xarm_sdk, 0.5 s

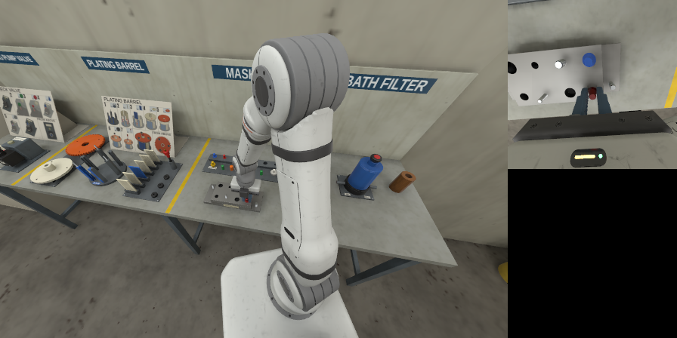R 393 91 61, -1 0 -100, -37 -93 0, 16. Camera 1 135 694, 66 -13 -75, -19 -98 0
arm.set_servo_cartesian([392.5, 90.9, 61.3, 179.9, 0.5, -21.7])
arm.set_gripper_position(124)

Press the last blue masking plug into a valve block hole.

arm.set_servo_cartesian([393.5, 90.7, 82.9, 179.9, 0.5, -21.7])
arm.set_gripper_position(198)
